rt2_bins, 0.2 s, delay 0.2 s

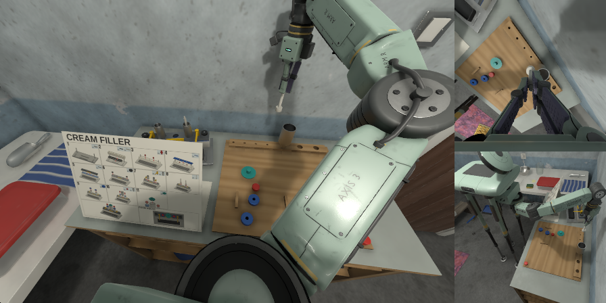R 796 -79 1093, 0 0 -100, 84 -54 0, 7. Base. Head 11 47. Camera 234 15 1341, 67 13 -73, 19 -98 0

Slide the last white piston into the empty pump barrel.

0 122 167 127 128 127 147 239 128 128 128 128 128
